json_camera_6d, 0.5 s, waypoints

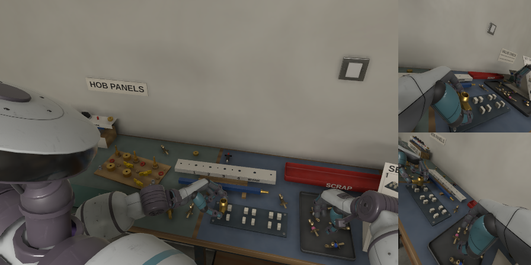R 403 285 1033, -5 75 66, -19 -66 73, 39, tips 21 28 153, 30 88 154, 6 88 155. L 79 259 1145, 77 59 23, -36 72 -60, 28, tips 21 -24 153, 22 -90 154, 9 -55 79. Base. Camera 954, -3 -81 -59
{"right": {"position": [0.403, 0.285, 1.033], "rotation": [-0.982, 0.088, -0.170, -0.185, -0.659, 0.729], "gripper": 0.039, "thumb": [0.021, 0.028, 0.153], "index": [0.030, 0.088, 0.154], "middle": [0.006, 0.088, 0.155]}, "left": {"position": [0.079, 0.259, 1.145], "rotation": [0.519, -0.378, -0.766, -0.362, 0.715, -0.598], "gripper": 0.028, "thumb": [0.021, -0.024, 0.153], "index": [0.022, -0.090, 0.154], "middle": [0.009, -0.055, 0.079]}, "base": [0.000, 0.000, 0.000]}

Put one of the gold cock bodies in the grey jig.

{"right": {"position": [0.403, 0.285, 1.033], "rotation": [-0.982, 0.088, -0.170, -0.185, -0.659, 0.729], "gripper": 0.040, "thumb": [0.022, 0.028, 0.153], "index": [0.030, 0.088, 0.154], "middle": [0.006, 0.088, 0.155]}, "left": {"position": [0.084, 0.265, 1.150], "rotation": [0.523, -0.381, -0.763, -0.354, 0.717, -0.601], "gripper": 0.013, "thumb": [0.023, -0.053, 0.146], "index": [0.026, -0.063, 0.147], "middle": [0.009, -0.055, 0.079]}, "base": [0.000, 0.000, 0.000]}
